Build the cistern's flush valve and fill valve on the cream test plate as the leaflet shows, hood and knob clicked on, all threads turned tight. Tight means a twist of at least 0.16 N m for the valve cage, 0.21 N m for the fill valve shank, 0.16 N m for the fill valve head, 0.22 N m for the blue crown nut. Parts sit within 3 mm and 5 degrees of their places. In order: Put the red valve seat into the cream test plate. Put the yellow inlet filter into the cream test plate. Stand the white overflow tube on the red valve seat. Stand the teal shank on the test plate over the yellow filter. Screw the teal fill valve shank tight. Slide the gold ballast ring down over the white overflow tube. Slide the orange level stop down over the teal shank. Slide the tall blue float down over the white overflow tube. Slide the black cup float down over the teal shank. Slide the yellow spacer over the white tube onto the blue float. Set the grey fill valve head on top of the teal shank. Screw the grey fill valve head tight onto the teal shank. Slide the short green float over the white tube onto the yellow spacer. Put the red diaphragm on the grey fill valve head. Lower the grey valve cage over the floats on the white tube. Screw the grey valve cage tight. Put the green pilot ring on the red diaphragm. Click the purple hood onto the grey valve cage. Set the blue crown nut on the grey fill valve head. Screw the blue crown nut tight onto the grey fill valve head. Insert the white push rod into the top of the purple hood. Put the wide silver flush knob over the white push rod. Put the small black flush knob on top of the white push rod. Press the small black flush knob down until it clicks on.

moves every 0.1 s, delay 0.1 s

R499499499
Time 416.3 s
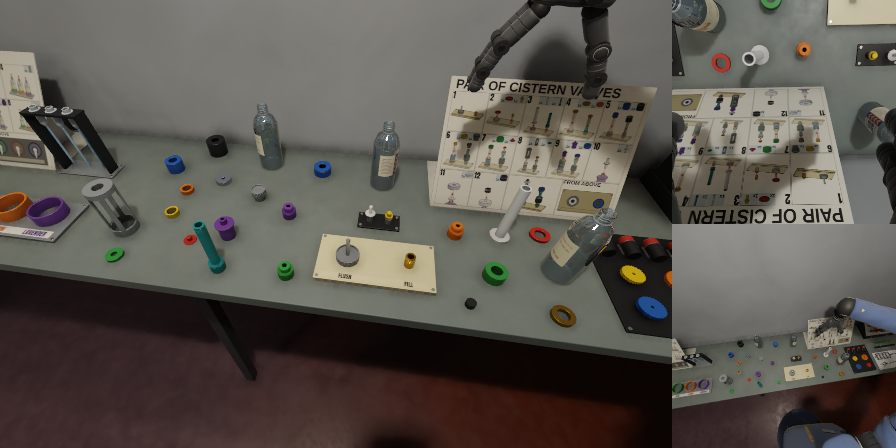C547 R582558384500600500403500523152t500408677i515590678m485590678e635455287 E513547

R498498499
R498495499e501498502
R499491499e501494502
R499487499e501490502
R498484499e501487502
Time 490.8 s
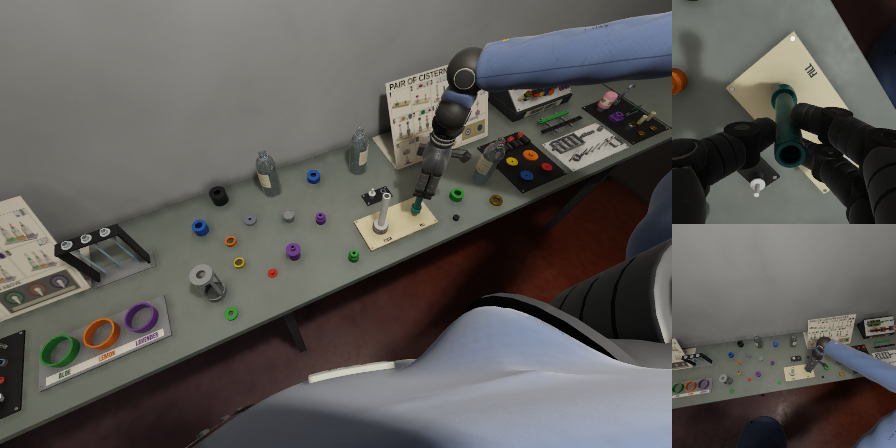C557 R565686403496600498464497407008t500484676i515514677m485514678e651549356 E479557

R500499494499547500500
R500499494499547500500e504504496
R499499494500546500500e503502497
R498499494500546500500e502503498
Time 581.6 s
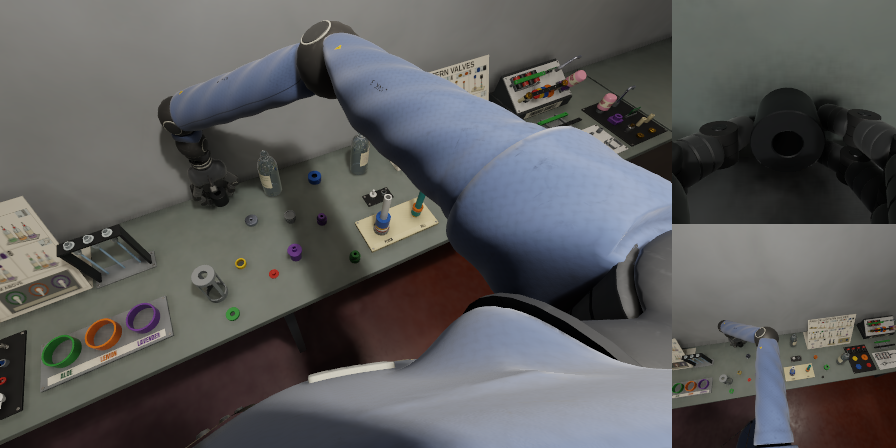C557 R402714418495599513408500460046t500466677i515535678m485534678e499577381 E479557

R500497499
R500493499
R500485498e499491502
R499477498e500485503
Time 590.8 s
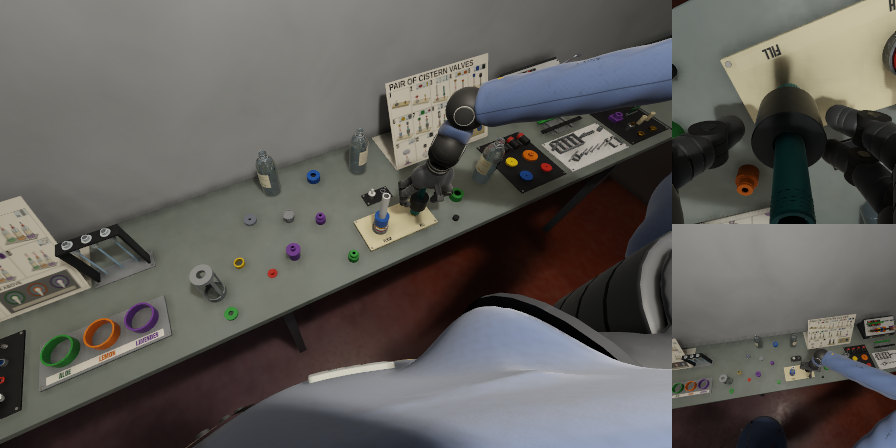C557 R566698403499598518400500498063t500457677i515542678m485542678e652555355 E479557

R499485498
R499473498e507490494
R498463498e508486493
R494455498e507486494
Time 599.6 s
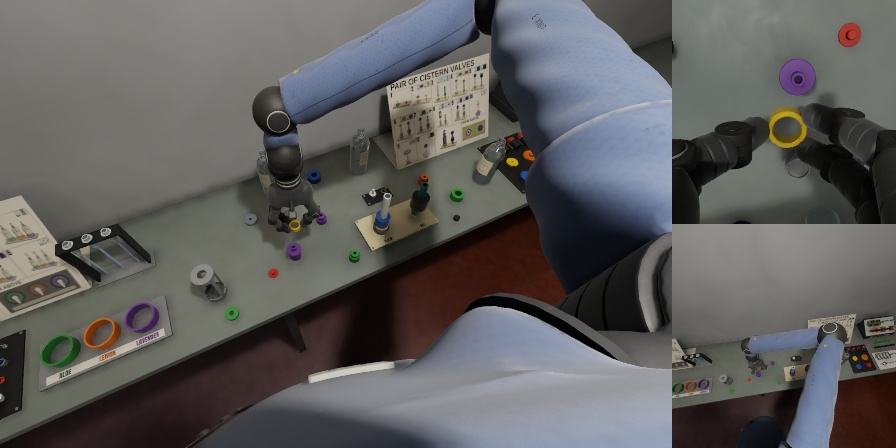C557 R475686373499600500401499490022t500477677i515523678m485520678e572555395 E479557

R548478515500497500500
R548479515500498499500
R548479515500498499500e551484483
R548479515500497500500e551483480
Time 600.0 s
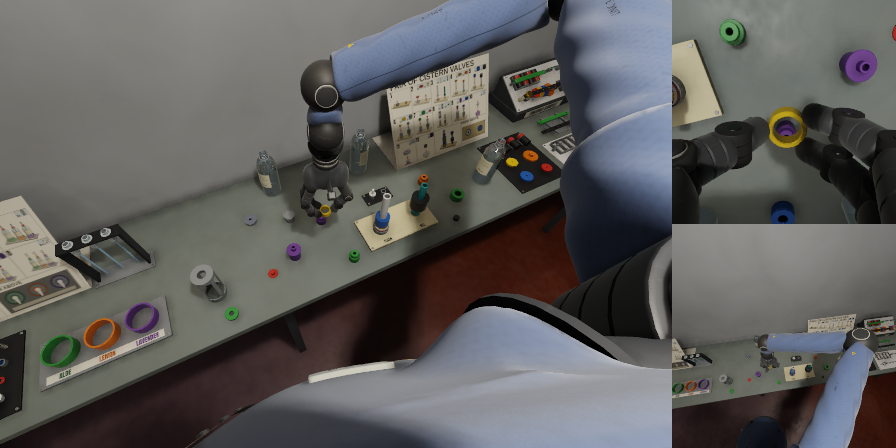C557 R496677381498600500401498486022t500477677i515523678m485520678e596548389 E479557

R548479515500497500500
R548480515500498499500
R547481514500498499500
R541481513500498500500
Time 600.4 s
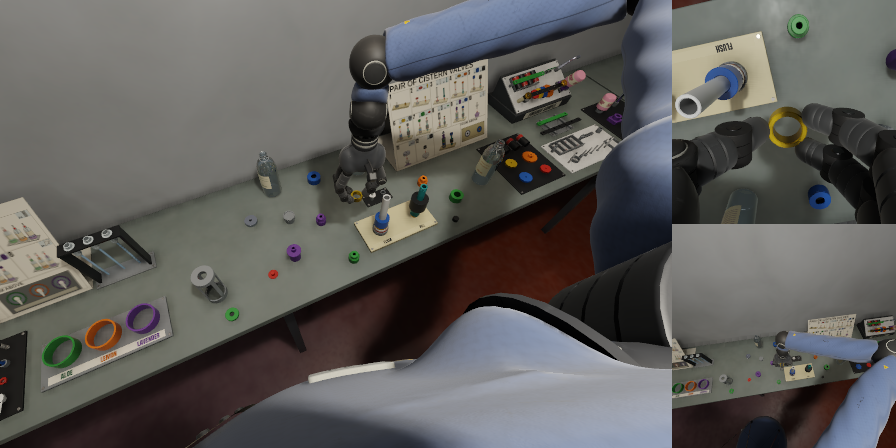C557 R518670388498600500402498482022t500477677i515523678m485520678e619543380 E479557

R535484511500498500500e535493477
R525488507
R515491505
R505495501
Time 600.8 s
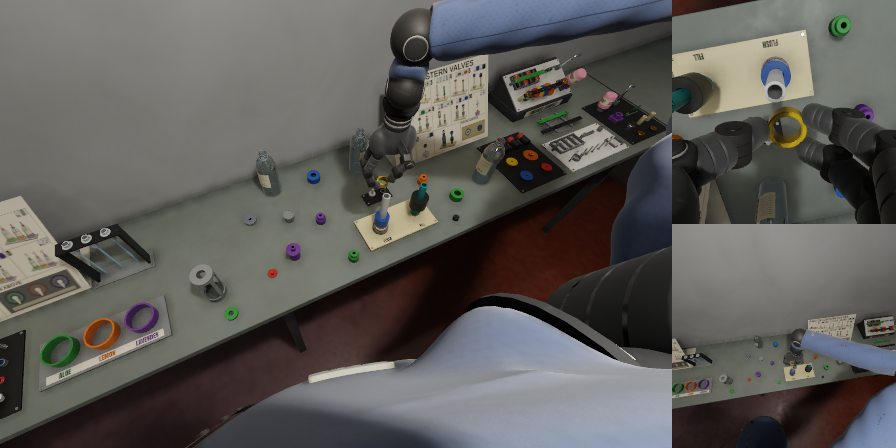C557 R534662394497600500402497479022t500477677i515523678m485520678e634539370 E479557

R501499499
hold
hold
R500501497t500507498i500495499m500496499
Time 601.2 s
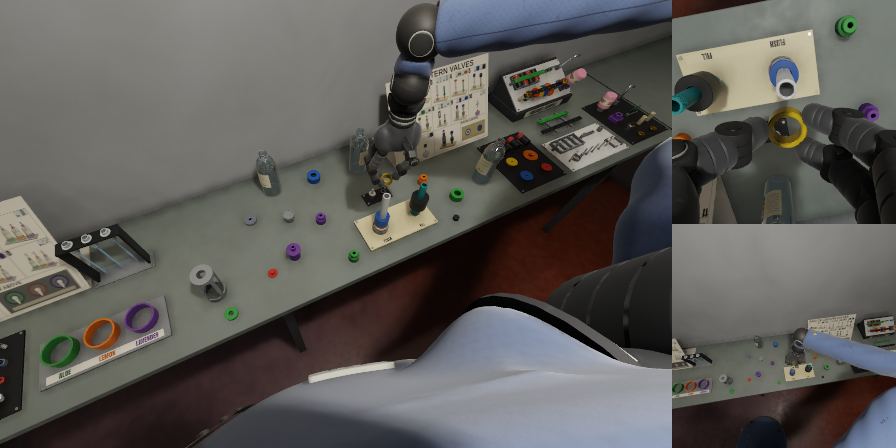C557 R535661394497600500402497479022t500477677i515523678m485520678e635538369 E479557

R500503495t500508497i500494498m500494498
R501507492t500509497i500493498
R501511489500499499500
R501512489
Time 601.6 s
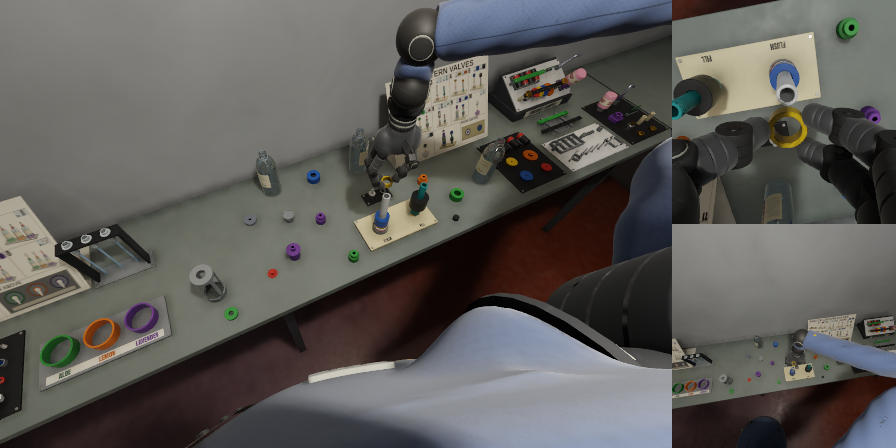C557 R536663393497600499402497479022t500478677i515523678m485520678e635540369 E479557

R501511491501500500500
R501508493
R500505495
hold
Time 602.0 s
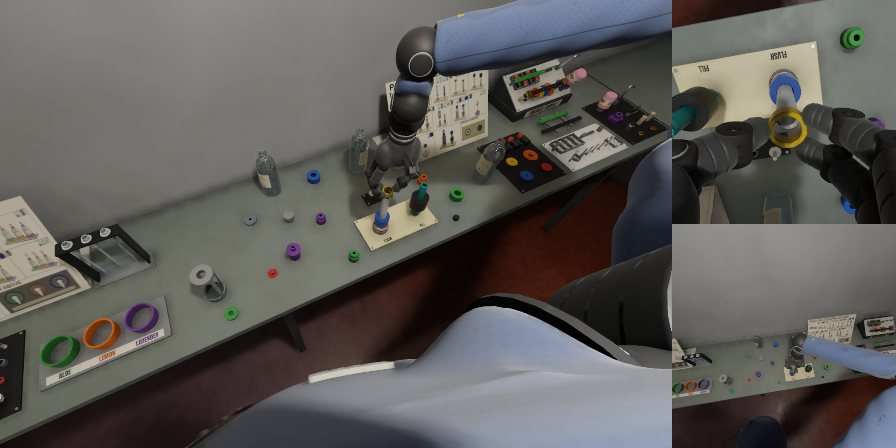C557 R537669389498600500402498478022t500478677i515523678m485520678e636542369 E479557

hold
hold
R499499499
R500501499
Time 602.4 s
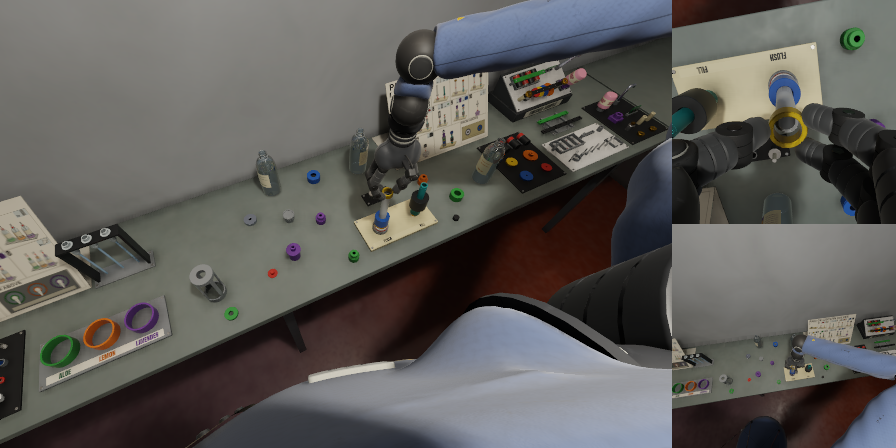C557 R537669389498600500402498478022t500478677i515523678m485520678e635543369 E479557

R500504499
R499509499499500500500e497502502
R499518499
R499526499
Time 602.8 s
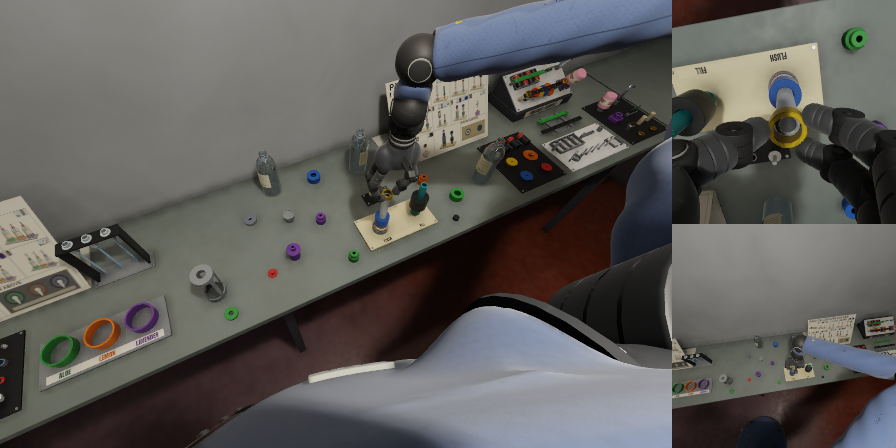C557 R537672389498600499402498478022t500478677i515523678m485520678e634543370 E479557

R500532498
R500534499
R500533498e493515504
R499528499
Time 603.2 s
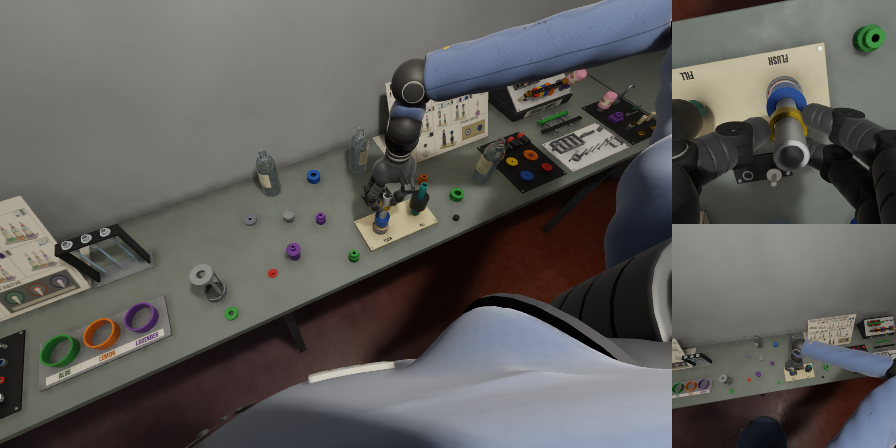C557 R537686389498600499402498478022t500478677i515523678m485520678e632550372 E479557

R499518498
R500508498
hold
hold
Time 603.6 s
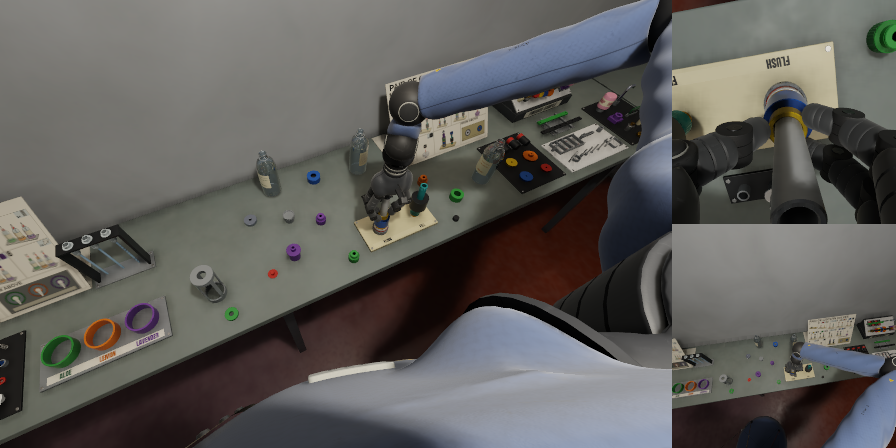C557 R537696389498600499402498478022t500478677i515523678m485520678e630555373 E479557

R499499499
R499499499
hold
Rt500506498i500495498m500495498
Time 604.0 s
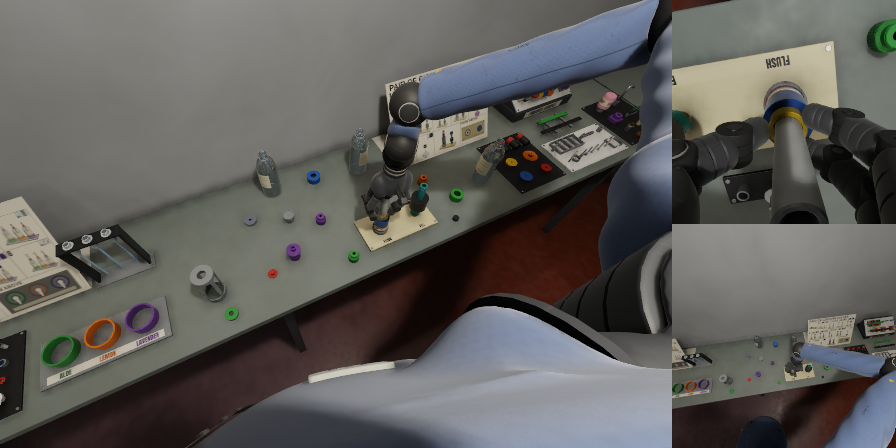C557 R537696389498600499402498478022t500478676i515523678m485520678e630555373 E479557

Rt500502500i500498500m500498500
Rt500499500i500501500m500501500
Rt500498500i500502500m500502500
Rt500497500i500503500m500503500
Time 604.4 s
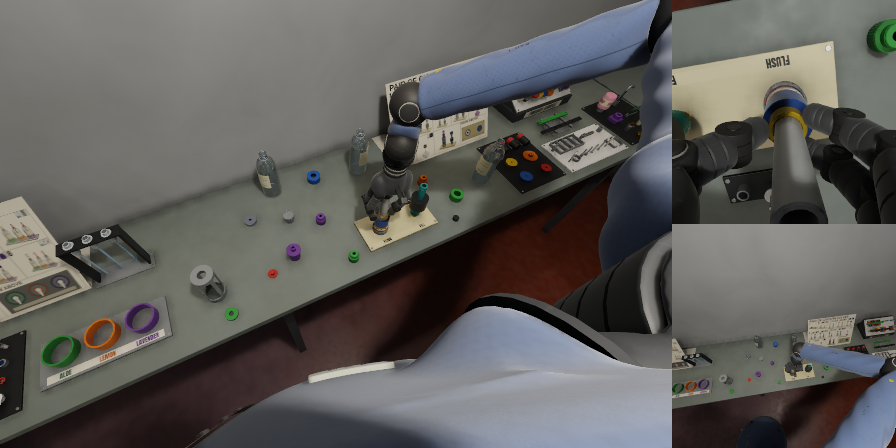C557 R537696389498600499402498478023t500477677i515524678m485521678e630555373 E479557

Rt500496500i500504500m500504500
Rt500494500i500505500m500507500
Ri500503500
hold
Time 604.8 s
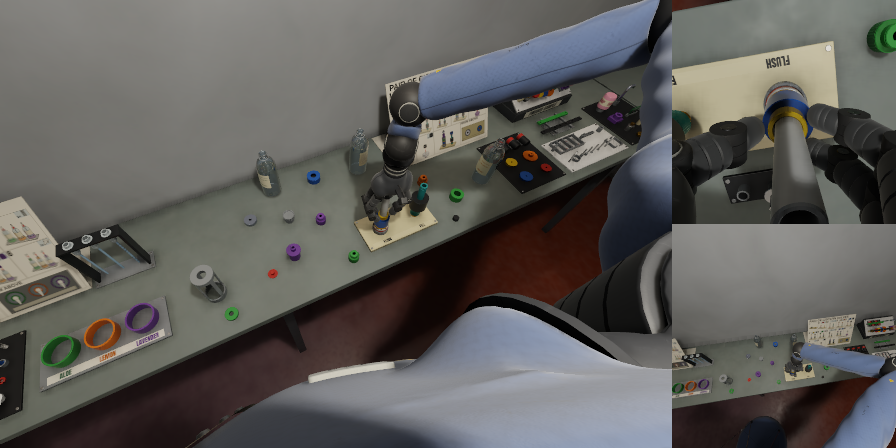C557 R537696389498600499402498478033t500472677i515528678m485526678e630555373 E479557

hold
hold
hold
R499493499t500496500i500504500m500504500
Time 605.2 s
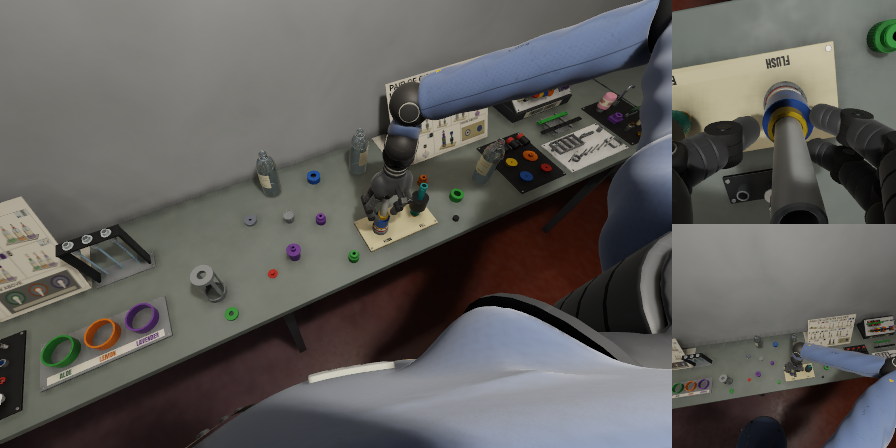C557 R537696389498600499402498478038t500469677i515529678m485529678e630555373 E479557

R499486499
R499475498
R499466498
R498457499
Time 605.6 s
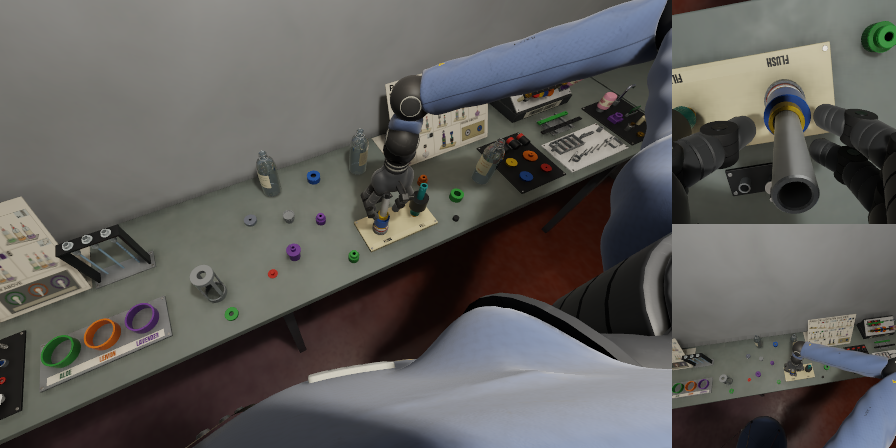C557 R537691389498600499402498478045t500466677i515533678m485533678e631552372 E479557

R496453500
R487458501e494478503
R476466502
R463481504500500499500
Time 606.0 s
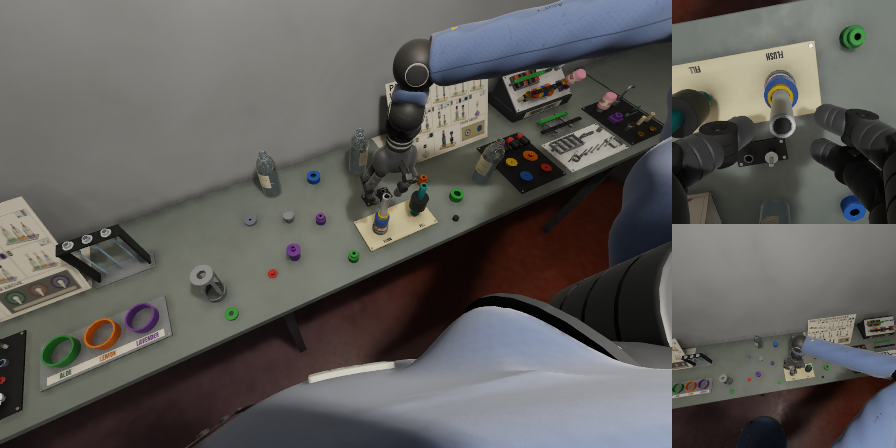C557 R534672390497600500402497479045t500465677i515533678m485533678e633544371 E479557

R453497505
R449513505500500499500e447505529
R448522506500500499500
R447528505
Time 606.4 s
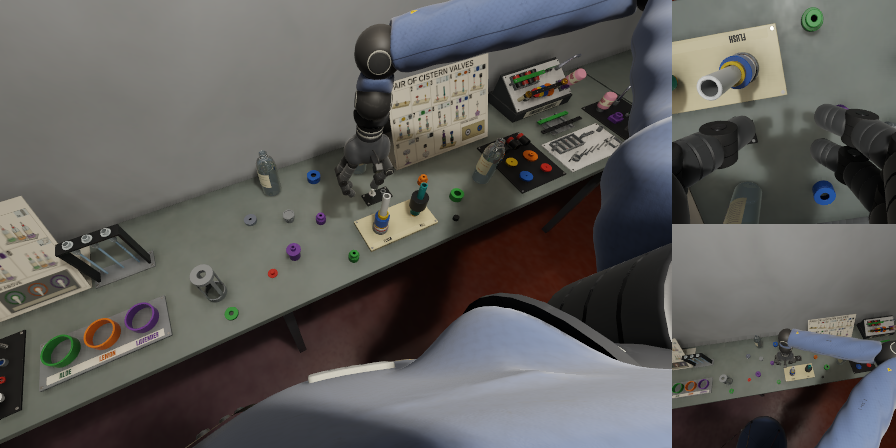C557 R516670392499600499402499479045t500465677i515533678m485533678e615542382 E479557

R447530504
R449529505501500500500e447520517
R448529506
R448529506
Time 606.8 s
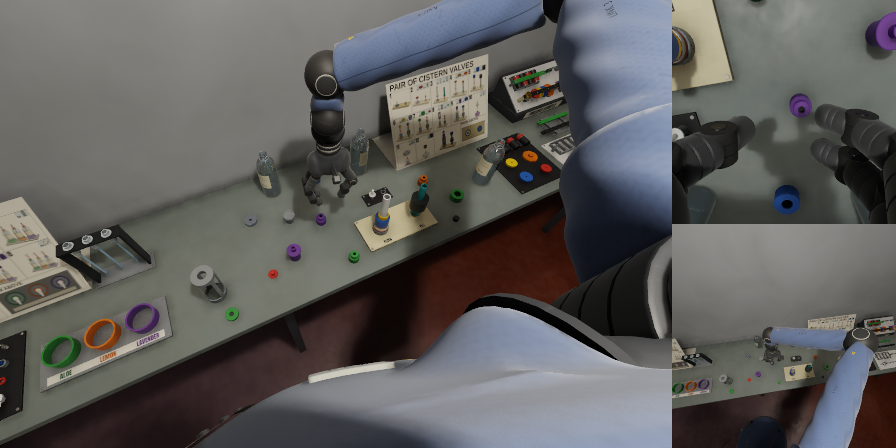C557 R493683394500600499402500479045t500465677i515533678m485533678e589550391 E479557

R449528505e448523508
R455526504502500500500e453520505
R461522504e459517503
R474515503
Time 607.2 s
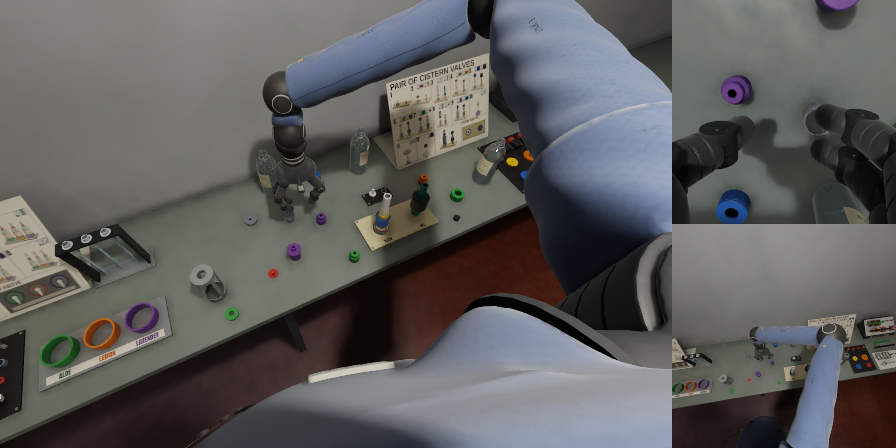C557 R471696397501600499402501479045t500465677i515533678m485533678e566559395 E479557

R485508501
R493502500
R498500499
hold
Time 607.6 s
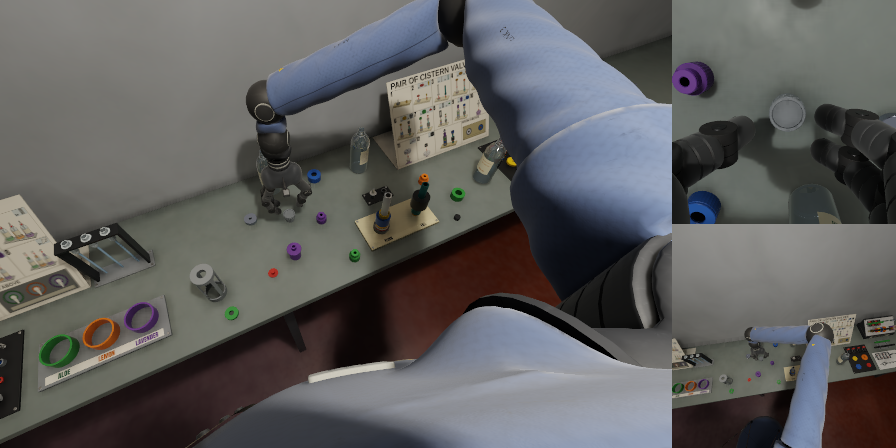C557 R463700398500600500402500479046t500465677i515533678m485533678e557561395 E479557

R499499499500500500500
R499499499
hold
R499503499
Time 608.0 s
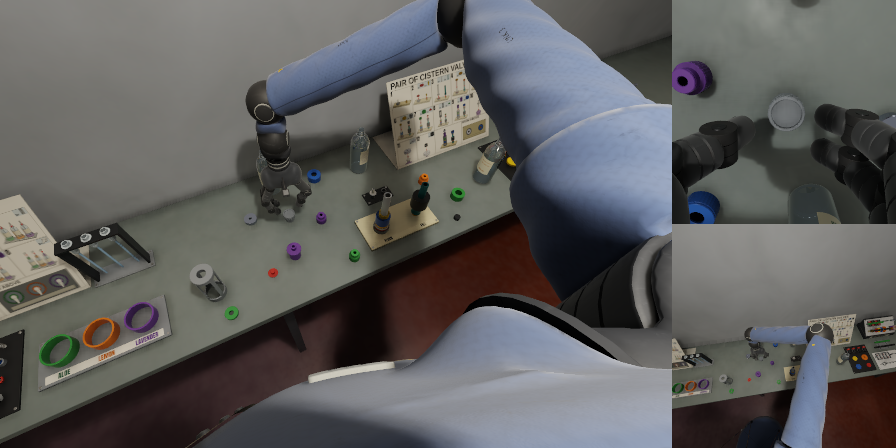C557 R463700398500600500402500479046t500465677i515533678m485533678e557561395 E479557

R499509499
R499516499
R498521500
R498522499
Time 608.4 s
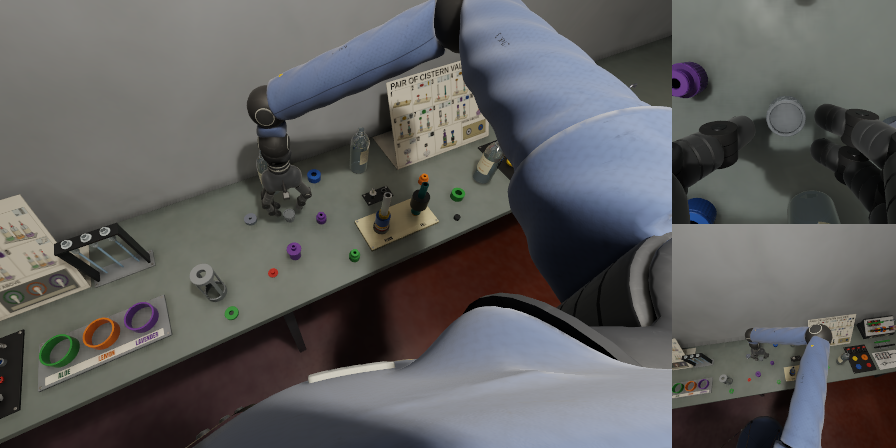C557 R463704398500600500402500479046t500465677i515533678m485533678e556564395 E479557

R499519498
R500511499e496506499
R500505498e498503499
R499500499
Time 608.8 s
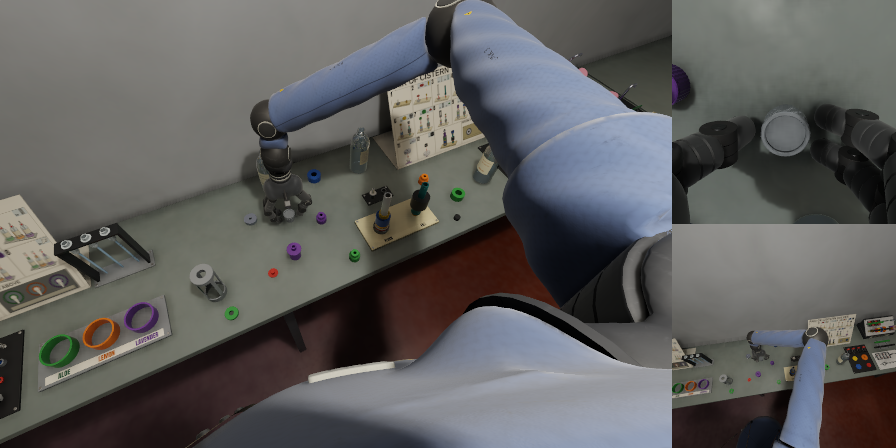C557 R463713398501600500402500479046t500465677i515533678m485533678e554569394 E479557

hold
hold
hold
hold
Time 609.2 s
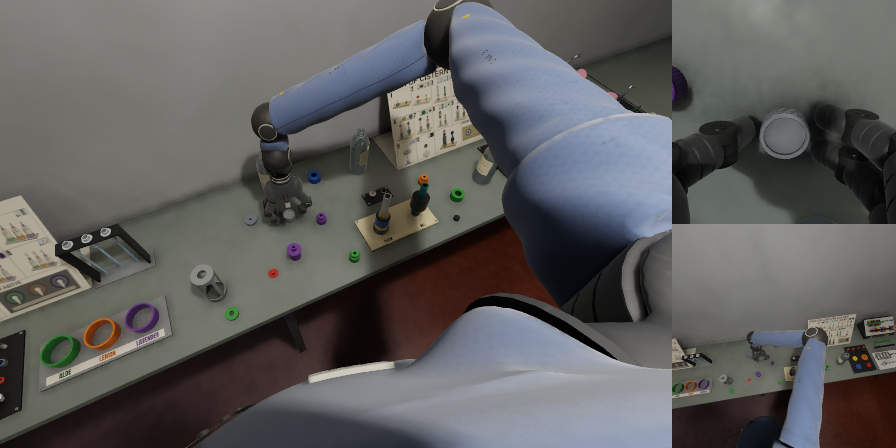C557 R462714399500600500402500479046t500465677i515533678m485533678e554571394 E479557

Rt500505500i500495500m500495500
Rt500506500i500494500
Rt500506500i500494500m500495500
Rt500506500i500494500m500495500
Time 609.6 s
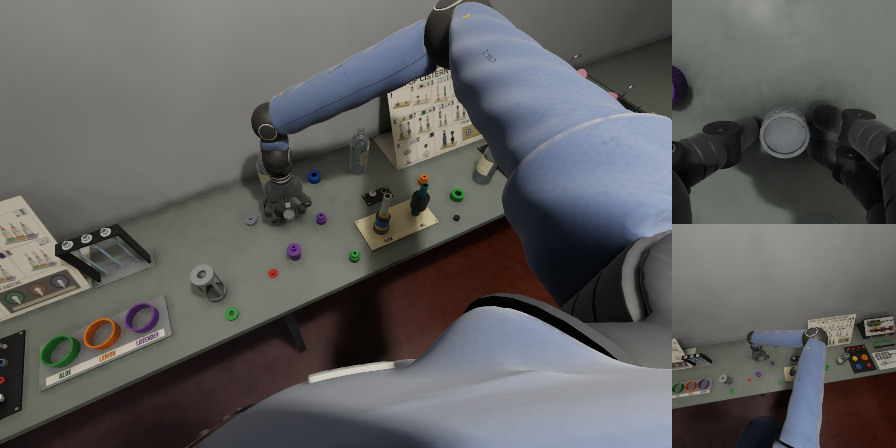C557 R462714399500600500402500479038t500469677i515530678m485530678e554570394 E479557

Rt500506500i500494500m500495500
Rt500501500i500499500m500495500
Rm500498500
Rt500505498i500495498m500498499
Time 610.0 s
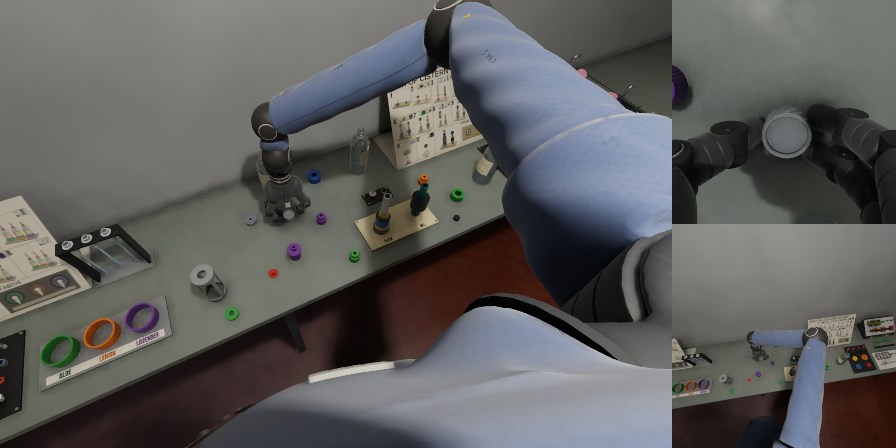C557 R462714399500600500402500479030t500473677i515526679m485525679e554570394 E479557

Rt500508498i500494498m500498499
Rt500506498i500495499
hold
R500495499m500497499
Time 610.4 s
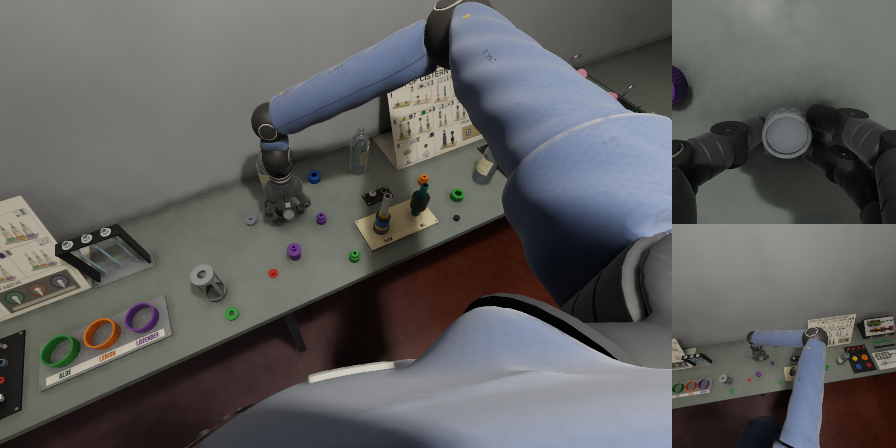C557 R462714399500600500402500479029t500474677i515526678m485525678e554570394 E479557

R500490499
R499481498
R499474498
R499476499
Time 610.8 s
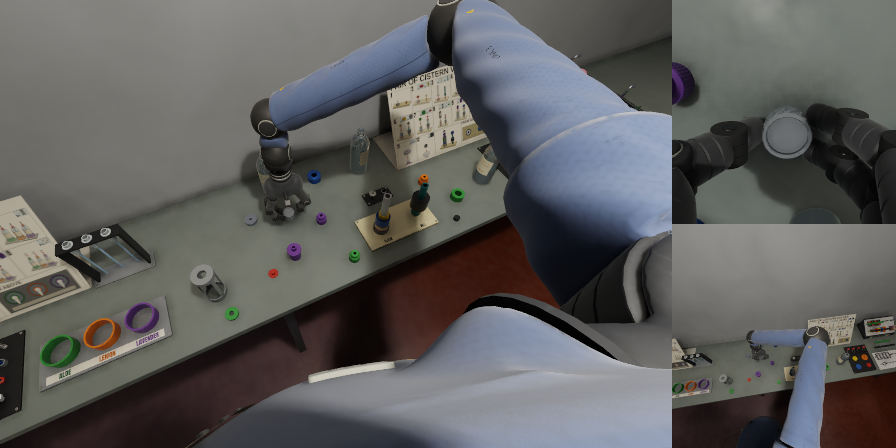C557 R463710399500600500402500479029t500474677i515526679m485525678e555568394 E479557

R499484499
R499492498
hold
hold
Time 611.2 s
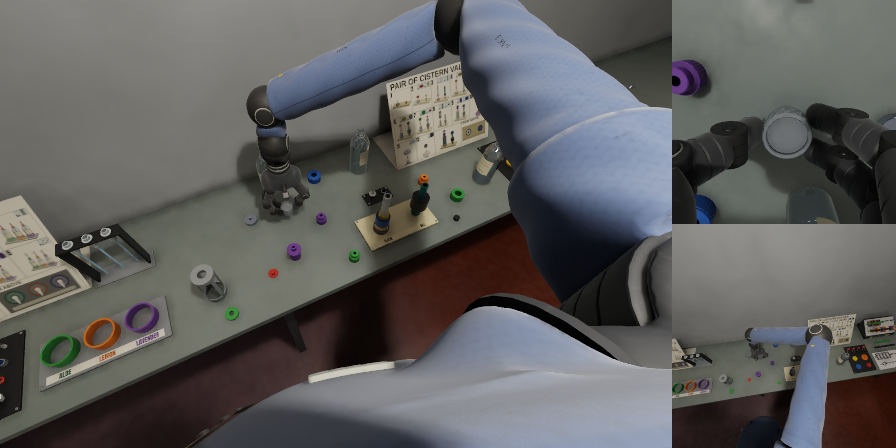C557 R462703399500600500402500479029t500474677i515526679m485525678e557564395 E479557

R503496499500498500500
R508494499500496500500e505492501
R516490499500492500500e512488501
R523486499500488500500
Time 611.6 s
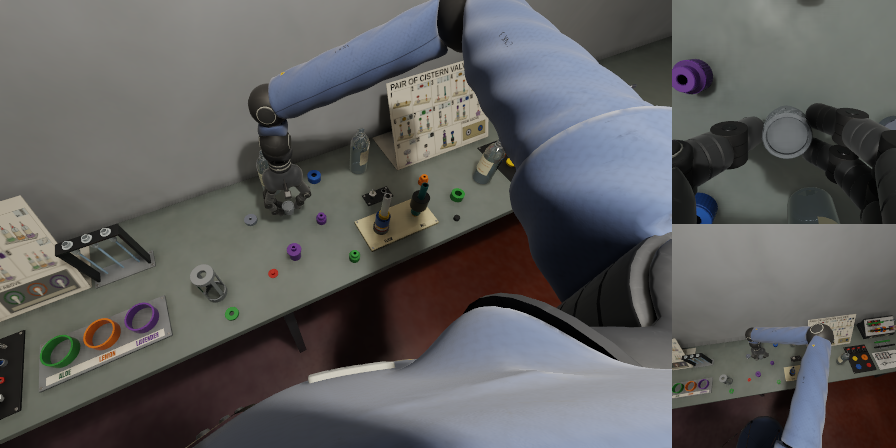C557 R464702399500600500403500476029t500474677i515526679m485525678e558562395 E479557

R529482499500484500500
R533481499499482500500
R534480499499482499500t500506499i500494498m500496499
R534480500500481499500
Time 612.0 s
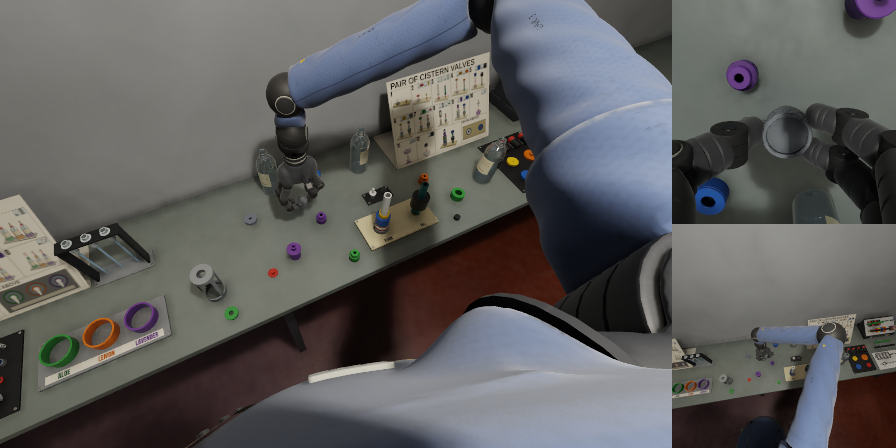C557 R476694399500600500411500455029t500474677i515526679m485525678e570554395 E479557

R533480499500481500500e532479495
R534480499499482500500t500506498
R533480499500482499500
R534482499500482499500
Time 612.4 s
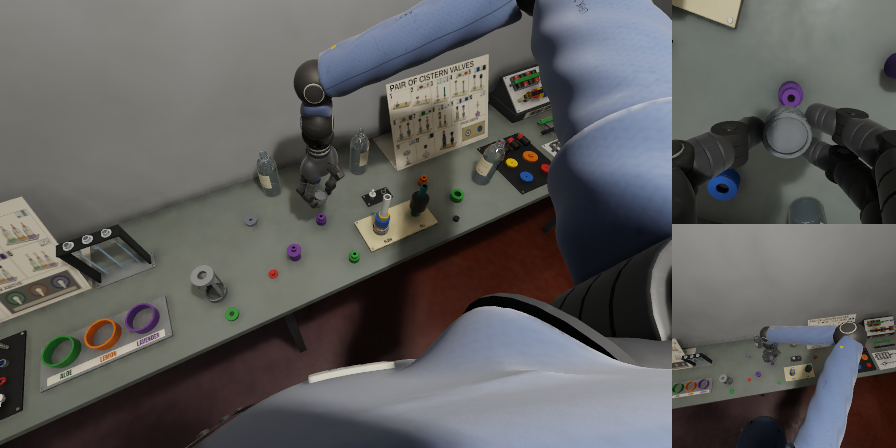C557 R491688399500600500427500431029t500474677i515526678m485525678e584547392 E479557

R533480500500482499500
R534480500499481500500e533483488
R533480499499481500500
R533480499500482499500e535495486
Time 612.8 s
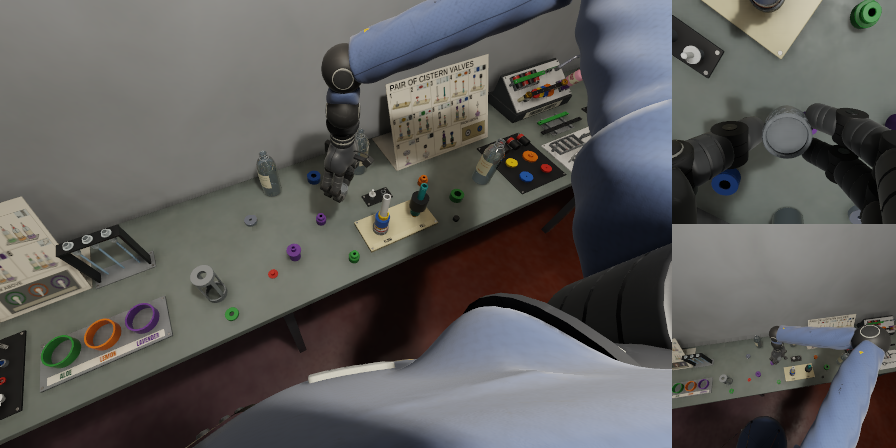C557 R506679400500600500450500413029t500474677i515526678m485525678e599539388 E479557

R533480499500482499500e539502484
R534481499500482499500e537500483
R534482499500481499500e535494482
R533483500500481500500e533492481
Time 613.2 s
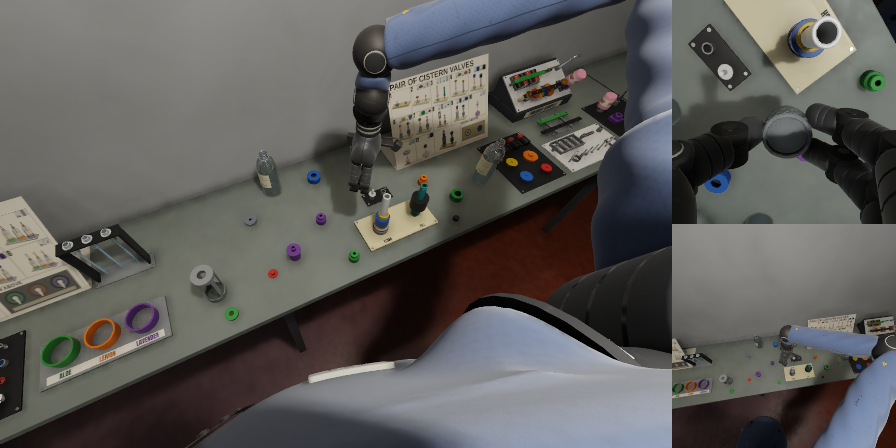C557 R522671400500600500476500403029t500474677i515526678m485525678e615537381 E479557

R533488499499482500500e531495481
R533491499500482499500e528496482
R534494499500481499500
R533496499500482499500
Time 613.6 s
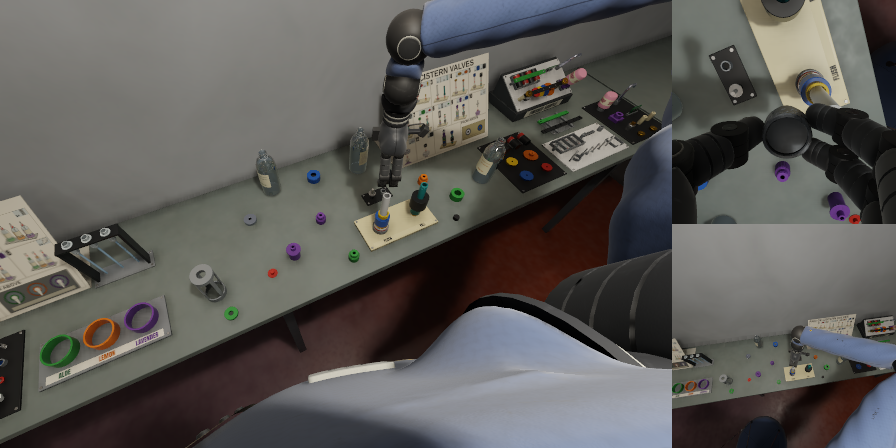C557 R536665400500600500505500400029t500474677i515526678m485525678e629533372 E479557

R533496500500482500500
R533495499500482500500
R531496498500483499500
R524497499500486499500e518500485
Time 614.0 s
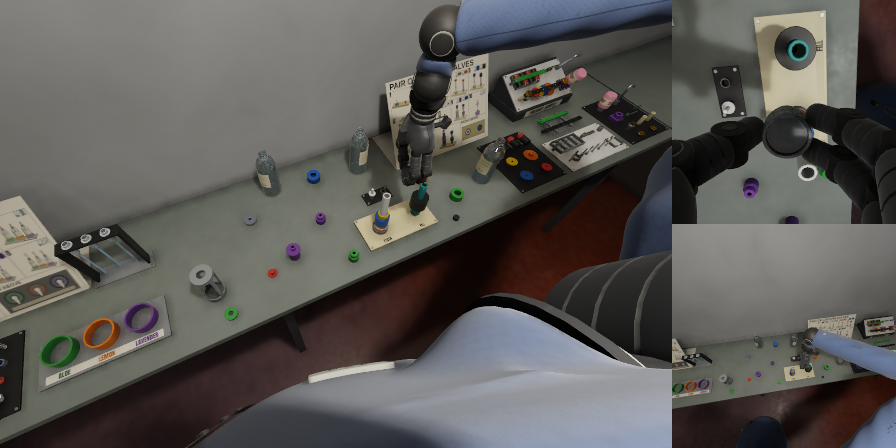C557 R552664401500600500532500405029t500474677i515526678m485525678e642534363 E479557

R516497500500491499500e512499490
R509497499500494499500e507501494
R504499499e504502497
R501499499e503502498
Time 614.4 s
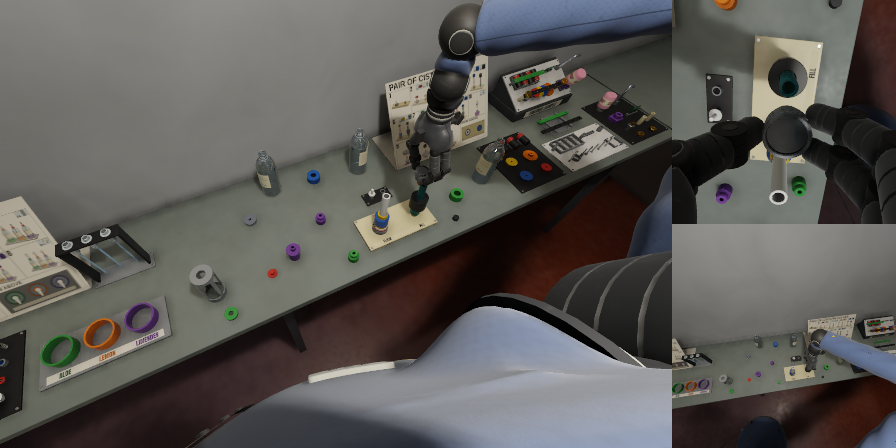C557 R560664401501600500547499412029t500474677i515526678m485525678e647534359 E479557

Re502501498
hold
R499498498501500500500t500507498i500493498m500495498
R500500499t500511496i500490497m500492497
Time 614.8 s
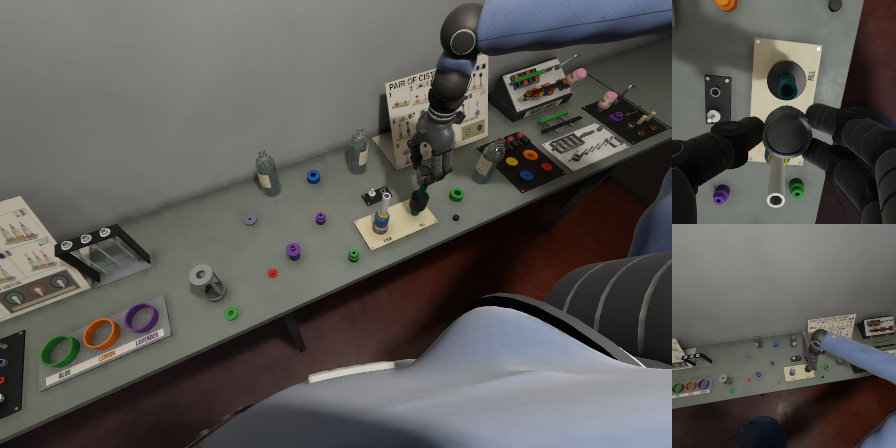C557 R560664401501600500547499412029t500474677i515526678m485525678e648534358 E479557

R502503500t500513496i500489497m500491497e505510497
R505508501501500501500e508516494
R508512501t500509498i500492498m500494499e509515493
R508512502501500501500
